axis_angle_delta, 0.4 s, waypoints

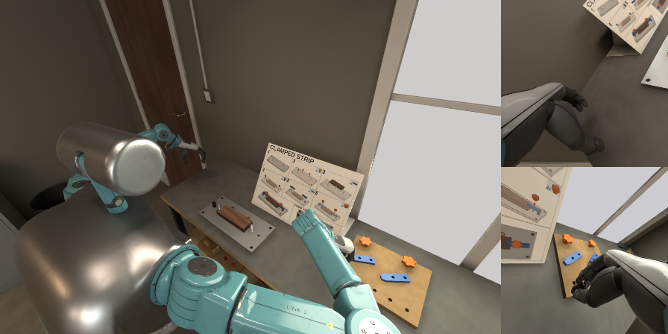R 457 -408 85, 0 0 -100, 59 -81 0, 10, tips 16 34 124, 24 59 125, 6 58 126. L 567 355 150, -1 0 -100, -90 44 1, 69, tips 15 -5 125, 24 -88 126, 7 -88 126. Base. Camera -19 -474 760, 64 52 -56, 58 -81 -7

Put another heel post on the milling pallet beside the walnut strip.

right position: -0.6 16.5 0.0; rotation: -0.01 -0.01 1.00 26.4; gripper: 0.0; thumb: 0.0 1.2 -0.3; index: -0.1 -0.4 -0.1; middle: 0.0 -0.7 -0.3
left position: 0.0 0.0 0.0; gripper: 6.8; thumb: 0.0 0.0 0.0; index: 0.0 0.0 0.0; middle: 0.0 0.0 0.0
